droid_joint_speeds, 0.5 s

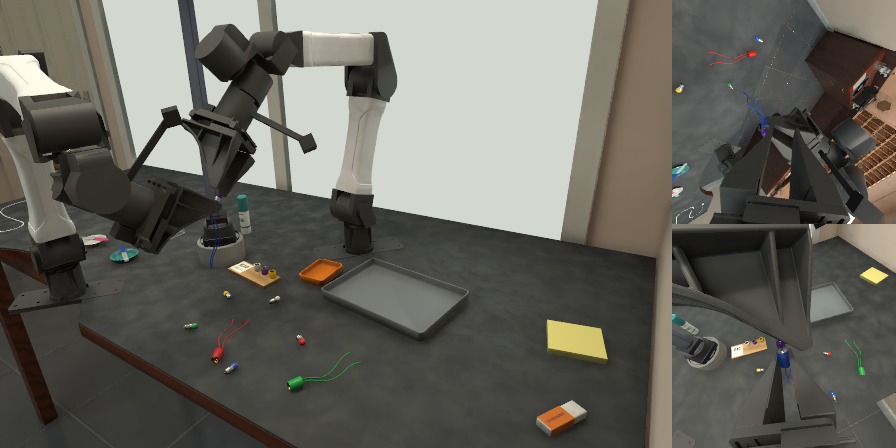R joints 29 9 96 67 38 96, 277 8 220, -31 73 -61, 90 43 7, 13. L joints 59 -16 103 47 94 -67, 285 27 251, 42 -58 -70, 65 -34 68, 27. Camera 947 42 444, -90 21 -38, 25 97 -5

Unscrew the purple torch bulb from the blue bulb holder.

[0.00, 0.00, 0.00, -0.01, 0.00, 0.00, 0.96, 0.01, -0.23, 0.35, -0.06, -0.01, -1.40, 0.64]
